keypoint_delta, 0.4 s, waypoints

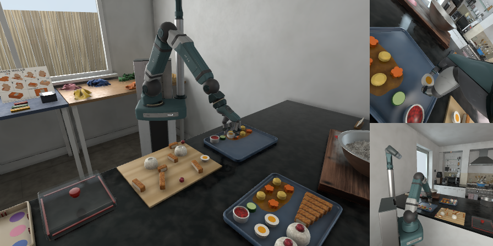R 208 453 864, -2 100 -2, 75 0 -66, 18, tips 15 24 124, 16 72 125, 6 44 68. Base. Camera 523, -1 42 91, 100 1 0

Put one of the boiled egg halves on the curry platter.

R511500506511501490489501510t500504499i500497499m500500500 B500500500
